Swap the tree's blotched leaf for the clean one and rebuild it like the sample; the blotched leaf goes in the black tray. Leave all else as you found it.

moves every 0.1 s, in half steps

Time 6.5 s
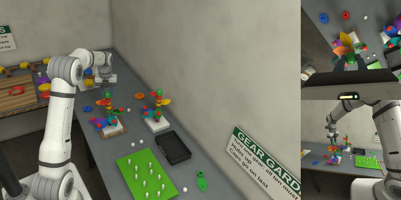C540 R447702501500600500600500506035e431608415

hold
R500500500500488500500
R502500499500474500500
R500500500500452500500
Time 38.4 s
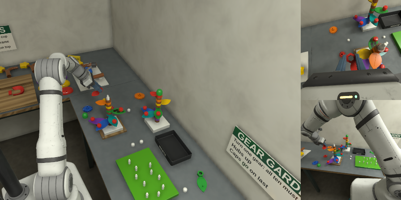C540 R433710523556581518532500405028e412618428

R476618533500506500500
R476618533501506502500
R476618533501506502500
R478618532500506500500
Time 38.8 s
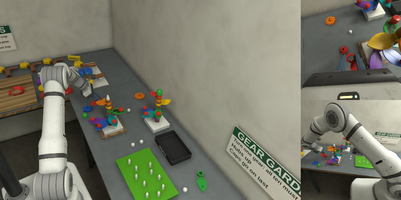C540 R428734530557581516527500404028e408634441

R481616528500506500500
R483610524
R490594515
R495574507
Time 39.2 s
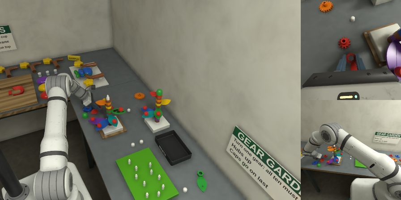C540 R426755534557581514525499403028e405651450

R499548503
R500526500
R500510500
R502504499500502500518
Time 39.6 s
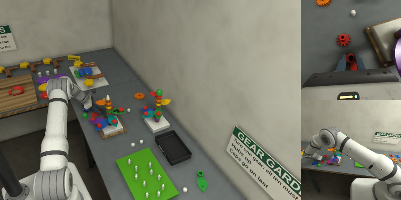C540 R426761534557581515525500403028e405656452

R500500500
hold
hold
hold
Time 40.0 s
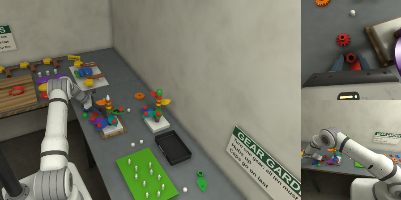C540 R426761534557581514524500403046e405656452

hold
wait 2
R502484499
R501466497
R503436492500498500500
